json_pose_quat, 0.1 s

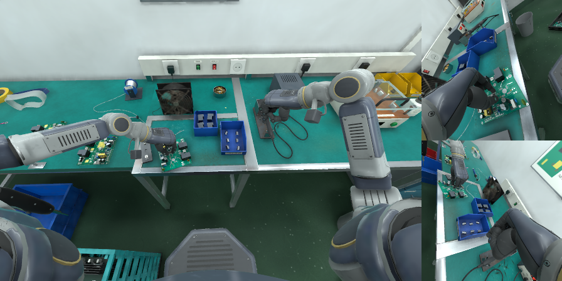R 476 -203 193, 8 11 -99, 64 76 14, 0, tips 21 44 80, 17 46 124, 6 43 74, -10 40 66, -22 39 60. L 463 150 33, 0 0 -100, -35 93 0, 0, tips 15 -36 125, 16 -58 126, 7 -45 64, -10 -41 58, -22 -41 52. Base. Head -2 54. Camera 106 -3 603, 58 -2 -81, -4 -100 0
{"right": {"position": [0.476, -0.203, 0.193], "rotation": [0.022, 0.341, 0.938, 0.064], "gripper": 0.000, "thumb": [0.021, 0.044, 0.080], "index": [0.017, 0.046, 0.124], "middle": [0.006, 0.043, 0.074], "ring": [-0.010, 0.040, 0.066], "little": [-0.022, 0.039, 0.060]}, "left": {"position": [0.463, 0.150, 0.033], "rotation": [0.000, -0.180, 0.984, 0.000], "gripper": 0.000, "thumb": [0.015, -0.036, 0.125], "index": [0.016, -0.058, 0.126], "middle": [0.007, -0.045, 0.064], "ring": [-0.010, -0.041, 0.058], "little": [-0.022, -0.041, 0.052]}, "base": [0.000, 0.000, 0.000], "head": [-0.041, 0.948]}

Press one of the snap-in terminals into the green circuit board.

{"right": {"position": [0.476, -0.203, 0.192], "thumb": [0.021, 0.044, 0.081], "index": [0.017, 0.048, 0.124], "middle": [0.006, 0.043, 0.075], "ring": [-0.010, 0.040, 0.067], "little": [-0.023, 0.038, 0.060]}, "left": {"position": [0.462, 0.150, 0.025], "rotation": [0.001, -0.181, 0.984, 0.000], "thumb": [0.017, -0.046, 0.122], "index": [0.018, -0.048, 0.123], "middle": [0.006, -0.045, 0.064], "little": [-0.021, -0.041, 0.053]}}
